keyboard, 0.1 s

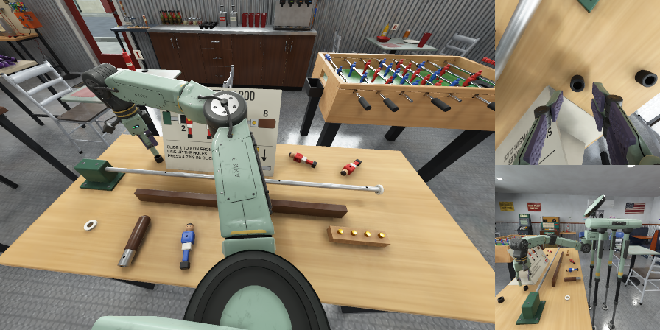R -363 419 477, 7 100 5, -57 0 82, 44. Base. Camera 494, 0 74 68, 100 0 0

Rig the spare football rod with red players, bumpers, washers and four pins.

> a1 f14
